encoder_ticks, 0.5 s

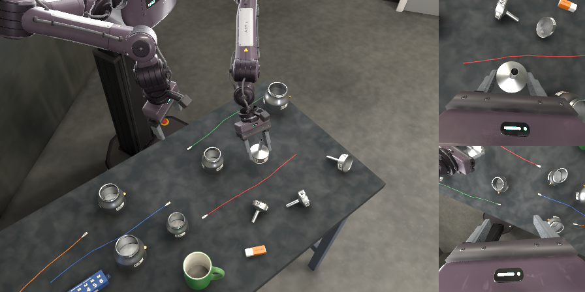R joints -11 119 12 119 -65 28 126, 410 -340 294, 6 16 -99, 11 -98 -15, 95. L joints 79 -6 -115 56 -35 -16 123, 619 -140 65, 50 -29 -82, -49 -87 1, 64. Torso joints 811. Base. Camera 909 -920 1201, -30 52 -80, 85 52 2
1918,3399,2181,3404,1310,2369,3486,95,2947,1978,738,2683,1654,1864,3442,64,811,0,0,2048

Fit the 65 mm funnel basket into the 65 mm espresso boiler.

2106,3161,1976,3402,1430,2372,3241,95,2977,2170,788,2933,1768,1832,3510,55,810,0,0,2048
